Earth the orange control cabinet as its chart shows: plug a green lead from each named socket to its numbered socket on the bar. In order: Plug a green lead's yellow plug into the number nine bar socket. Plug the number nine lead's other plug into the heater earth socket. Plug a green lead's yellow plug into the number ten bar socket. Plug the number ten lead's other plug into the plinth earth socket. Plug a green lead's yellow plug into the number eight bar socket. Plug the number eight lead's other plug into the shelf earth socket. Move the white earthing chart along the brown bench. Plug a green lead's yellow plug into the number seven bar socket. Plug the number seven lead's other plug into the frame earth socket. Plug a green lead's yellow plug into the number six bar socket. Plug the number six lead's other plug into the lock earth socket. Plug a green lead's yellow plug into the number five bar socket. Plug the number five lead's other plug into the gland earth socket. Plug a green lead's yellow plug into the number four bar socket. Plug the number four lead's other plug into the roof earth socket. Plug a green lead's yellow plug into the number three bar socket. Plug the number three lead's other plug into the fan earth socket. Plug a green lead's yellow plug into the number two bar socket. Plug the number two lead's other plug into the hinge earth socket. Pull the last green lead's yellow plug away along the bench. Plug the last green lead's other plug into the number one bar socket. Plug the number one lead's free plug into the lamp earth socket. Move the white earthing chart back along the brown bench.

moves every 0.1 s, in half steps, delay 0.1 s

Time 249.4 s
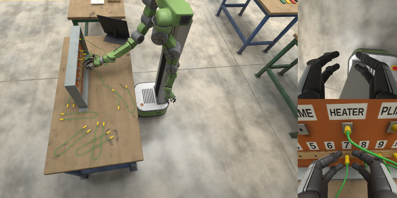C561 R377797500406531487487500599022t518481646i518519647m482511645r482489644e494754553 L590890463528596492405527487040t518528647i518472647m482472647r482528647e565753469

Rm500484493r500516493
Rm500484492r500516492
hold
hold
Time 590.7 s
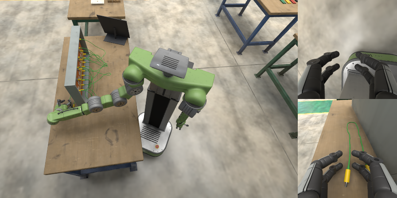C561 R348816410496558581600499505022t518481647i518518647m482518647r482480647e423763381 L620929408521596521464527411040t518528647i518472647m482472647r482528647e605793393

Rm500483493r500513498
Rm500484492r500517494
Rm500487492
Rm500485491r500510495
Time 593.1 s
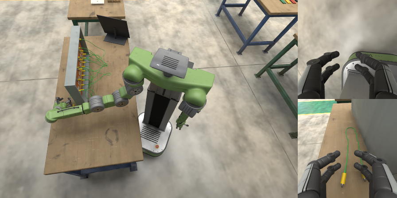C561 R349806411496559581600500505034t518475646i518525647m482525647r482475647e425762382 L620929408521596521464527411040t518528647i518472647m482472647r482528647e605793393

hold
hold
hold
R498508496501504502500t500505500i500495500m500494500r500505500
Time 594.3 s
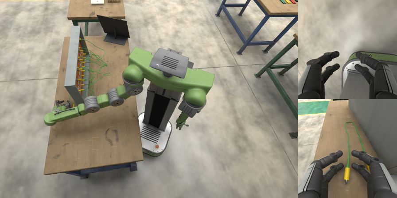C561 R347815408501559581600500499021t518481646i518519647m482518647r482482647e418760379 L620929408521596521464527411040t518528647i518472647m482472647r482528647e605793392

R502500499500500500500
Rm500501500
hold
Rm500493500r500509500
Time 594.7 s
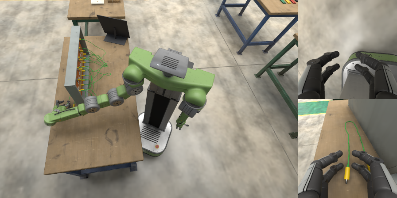C561 R347816408501559581600500499022t518481646i518519647m482519647r482482647e418760379 L620929408521596521464527411040t518528647i518472647m482472647r482528647e605793393

Rm500483493r500516494
Rm500485494r500514494
Rm500490495r500509495
hold
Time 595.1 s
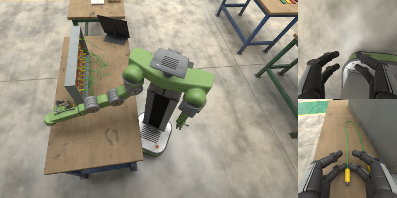C561 R347816408501559581600500499022t518481646i518519647m482509643r482491644e418760379 L620929408521596521464527411040t518528647i518472647m482472647r482528647e605793393

Rr499506497
Rm499494498r499506497
Rm499494498r499506497
Rm499494498r499506497
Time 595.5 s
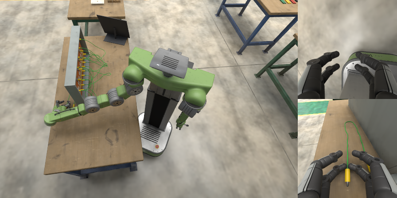C561 R347816408501559581600500499022t518481646i518519647m482509644r482491644e418760379 L620929408521596521464527411040t518528647i518472647m482472647r482528647e605793393

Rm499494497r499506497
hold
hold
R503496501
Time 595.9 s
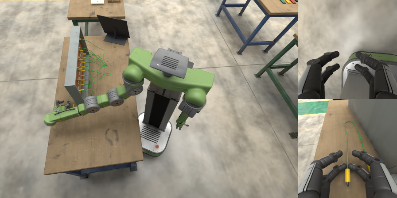C561 R347816408501559581600500499022t518481646i518519647m482509643r482491643e418760379 L620929408521596521464527411040t518528647i518472647m482472647r482528647e605793393

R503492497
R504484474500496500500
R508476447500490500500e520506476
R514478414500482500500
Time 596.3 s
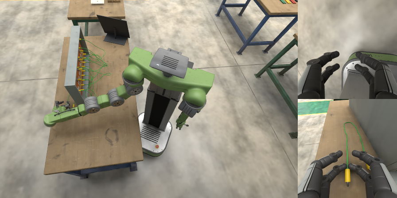C561 R347813403498559581600500502022t518481646i518519647m482507643r482493643e420760377 L620929408521596521464527411040t518528647i518472647m482472647r482528647e605793392

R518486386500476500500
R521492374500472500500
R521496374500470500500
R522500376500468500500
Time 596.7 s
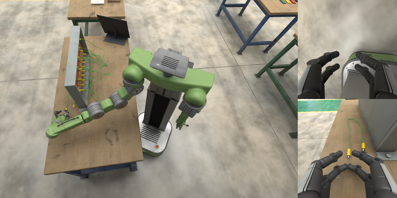C561 R350811377482559579598500522022t518481646i518519647m482506642r482493642e428762366 L620930408521596521464527411040t518528647i518472647m482472647r482528647e605793392

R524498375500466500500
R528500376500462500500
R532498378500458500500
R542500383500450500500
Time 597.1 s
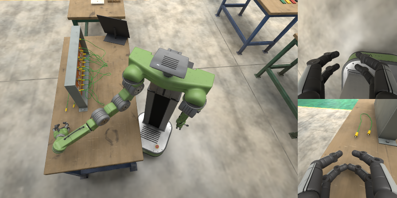C561 R355811351461558571588500548022t518481646i518519647m482506642r482493642e438765356 L620929408521596521464527411040t518528647i518472647m482472647r482528647e605793392

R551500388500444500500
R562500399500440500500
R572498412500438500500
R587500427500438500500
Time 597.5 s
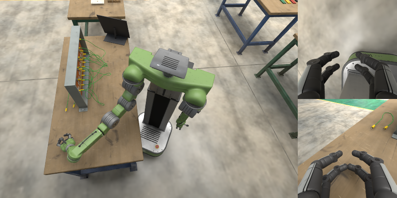C561 R367811327435558548559500581022t518481646i518519647m482506642r482493642e456775358 L620929407521596521464527411040t518528647i518472647m482472647r482528647e605793392

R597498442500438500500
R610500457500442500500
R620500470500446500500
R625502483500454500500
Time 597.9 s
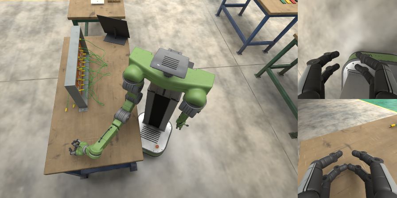C561 R390811316420558516519500598022t518481646i518519647m482506642r482493642e475786373 L620930408521596521464527411040t518528647i518472647m482472647r482528647e605793392

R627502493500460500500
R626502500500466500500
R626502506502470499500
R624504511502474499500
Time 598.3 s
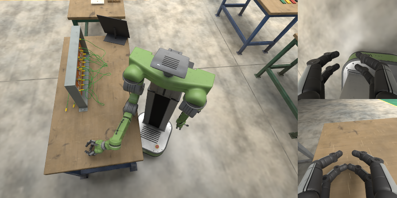C561 R421811315419558491489500599022t518481646i518519647m482506642r482493642e487789391 L620930408521596521463527411040t518528647i518472647m482472647r482528647e605793392

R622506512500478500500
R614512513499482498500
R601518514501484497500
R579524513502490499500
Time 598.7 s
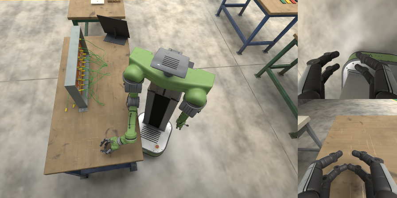C561 R442813317421558481476500597022t518481646i518519646m482506642r482493642e489789404 L620930408521596521463527411040t518528647i518472647m482472647r482528647e605793392

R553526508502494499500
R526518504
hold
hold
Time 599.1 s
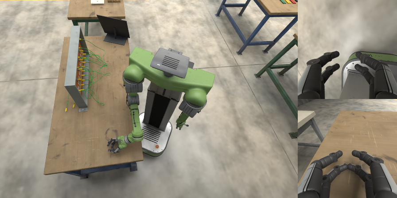C561 R449816318421558479474499596022t518481646i518519647m482506642r482493642e488789407 L620930408521596521463527411040t518528647i518472647m482472647r482528647e605793392

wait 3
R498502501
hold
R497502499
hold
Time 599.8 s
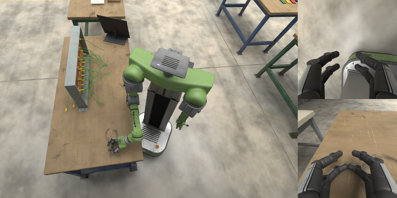C561 R449816318422558479474499596022t518481646i518519647m482506642r482493642e488789407 L620930408521596521463527411040t518528647i518472647m482472647r482528647e605793392

hold
hold
R500486500t500495500i500504500m500517504r500483504
R500470500t500494500i500506500m500519504r500482504
R500460500
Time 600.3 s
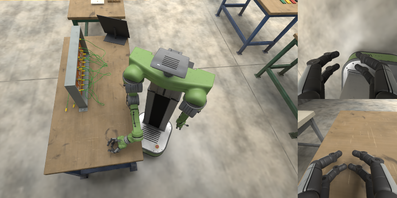C561 R449813318422558479474499596029t518477646i518522647m482518645r482482645e488789406 L620930408521596521463527411040t518528647i518472647m482472647r482528647e605793392

R498456501
R500458500
R499466498500500500500
R499480498
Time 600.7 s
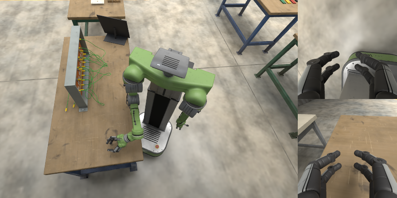C561 R449805318422559479473500596034t518475646i518525647m482525646r482476646e489786405 L620930408521596521463527411040t518528647i518472647m482472647r482528647e605793392

hold
R498500501
hold
R494500500500502500500
R473492507501514497500
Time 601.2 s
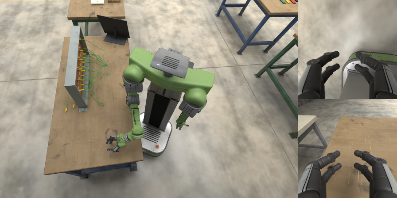C561 R449804318422558479474500597034t518475646i518525647m482525646r482476646e489786405 L620930408521596521463527411040t518528647i518472647m482472647r482528647e605793392

R444484517500528496500
R415478531500542494500
R395476544500552494500
R386480554501558497500
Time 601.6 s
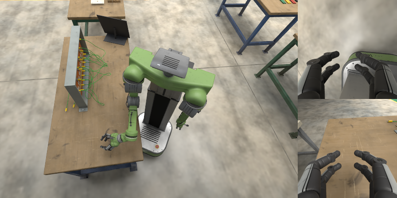C561 R432800325421562501502500600034t518475646i518525647m482525646r482476646e489784397 L620930408521596521463527411040t518528647i518472647m482472647r482528647e605793392

R387488562502558504500
R389494568504558509500
R393500570505556511500
R394506574506556515500
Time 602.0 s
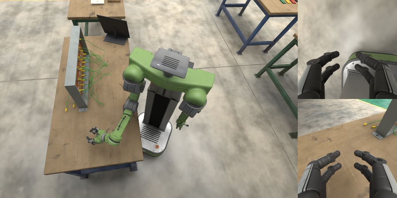C561 R409798340427559535543499590034t518475646i518525647m482525646r482476646e483782386 L620930408521596521464527411040t518528647i518472647m482472647r482528647e605793392

R393510575509554516500
R392512573513550516500
R391512571513548516500
R391508571512544514500
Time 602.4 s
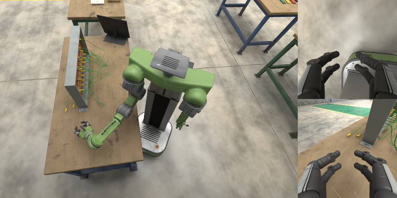C561 R384801358443546568577500564034t518475646i518525647m482525646r482476646e470781376 L620930408521596521464527411040t518528647i518472647m482472647r482528647e605793392

R390502569513540510500
R392498573509536507500
R394496579507532506500
R406498591504524505500
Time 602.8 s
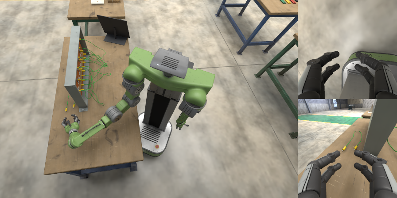C561 R364800373460539583590499544034t518475646i518525647m482525646r482476646e449775369 L620930408521596521464527411040t518528647i518472647m482472647r482528647e605793392

R420500600502516504500
R440508605501510502500
R459512599498506501500
R475512582
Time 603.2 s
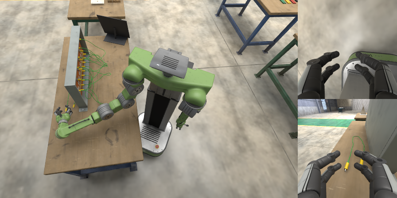C561 R351802394469538587594500534034t518475646i518525647m482525646r482476646e439774375 L620929408521596521464527411040t518528647i518472647m482472647r482528647e605793392

R487510557
R497506529
hold
R502498499
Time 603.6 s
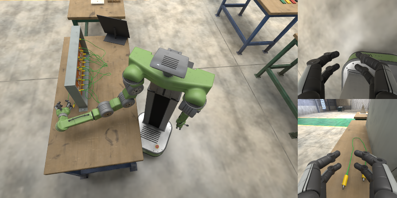C561 R349804402468538587594500534034t518475646i518525647m482525646r482476646e439776378 L620930408521596521464527411040t518528647i518472647m482472647r482528647e605793392

hold
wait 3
R502496499
hold
hold
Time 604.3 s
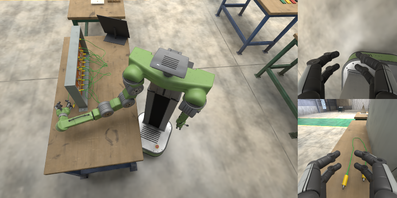C561 R349803402468538587594500535034t518475646i518525647m482525646r482476646e439776378 L620930408521596521464527411040t518528647i518472647m482472647r482528647e605793392

hold
R502510499502504499500t500505500i500495500m500496500r500504500
R500520500502508499500
R497526499500510500500t500505500i500495500r500504500
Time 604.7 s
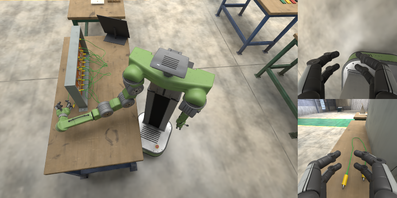C561 R349805402471537588595499532027t518479646i518522647m482523646r482478646e437776378 L620930408521596521464527411040t518528647i518472647m482472647r482528647e605793392

R497530499500510500500t500501500i500499500m500499500r500501500
R499532498500508500500t500506498i500490497m500491498r500509498
R501532497500506500500t500501500i500499500m500499500r500501500
R502528499498504501500t500503499i500496499m500497499r500504499
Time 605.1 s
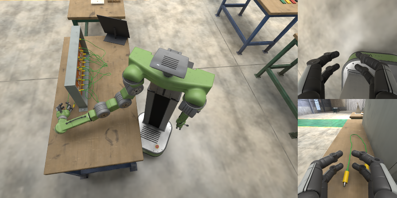C561 R348812402477537590597499526016t518484645i518516645m482517645r482484645e432774375 L620929408521596521464527411040t518528647i518472647m482472647r482528647e605793392

R502522499498502501500t500497501i500503501m500502501r500497501e490490496
R500516500t500498501m500501501e492490497
R500510500i500503501e495496498
R503506501500500500500e500502500
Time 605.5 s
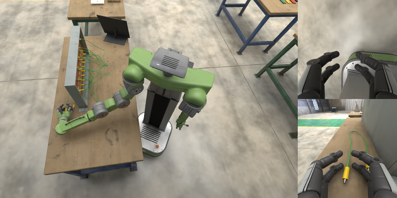C561 R348816401477537590597500525021t518481647i518518646m482519646r482482646e430772375 L620930408521596521464527411040t518528647i518472647m482472647r482528647e605793392

Re500502500
Rr500499501
Rm500501501r500499501
hold
R501502502500494500500r500498501
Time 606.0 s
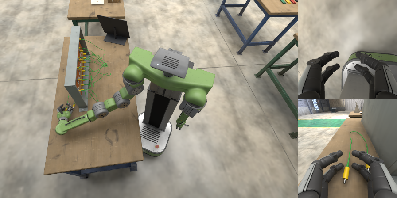C561 R348816401477537590597500525022t518481647i518519646m482518646r482482646e430772375 L620930408521596521464527411040t518528647i518472647m482472647r482528647e605793392

R501500502500488500500
R502498504
hold
hold
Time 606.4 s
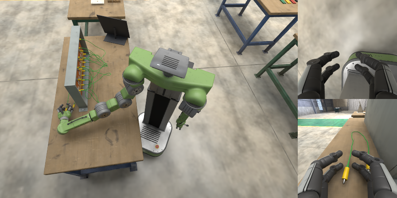C561 R348816402472537589596500530022t518481647i518519646m482519647r482480647e434775376 L620930408521596521464527411040t518528647i518472647m482472647r482528647e605793392

Rr500500499
Rm500491500r500498500
Rm500488496r500508500
Rm500502499r500517494
Rm500486494r500517494
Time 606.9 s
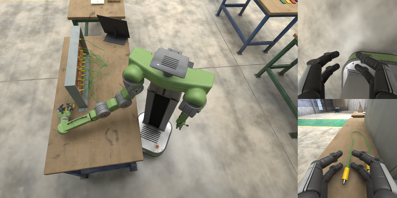C561 R348816402473537589596500530022t518481647i518519646m482511645r482484647e434775376 L620929408521596521464527411040t518528647i518472647m482472647r482528647e605793392

Rm500484492r500509498
Rm500484492r500515491
Rm500484492r500516491
Rm500484492
